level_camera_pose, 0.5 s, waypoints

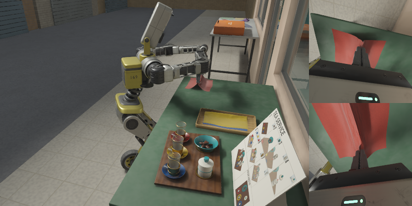R 336 696 1732, 3 100 -1, 94 -3 -33, 2. L 398 697 1910, 2 100 -1, 94 -2 -33, 2. Base. Camera 755, 0 45 89, 100 0 0
R584674683503600499594497467002 L600674727502600499594498467002 B500500500

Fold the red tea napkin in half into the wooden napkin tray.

R585656682518598493592480467001 L601656727519598494592480467001
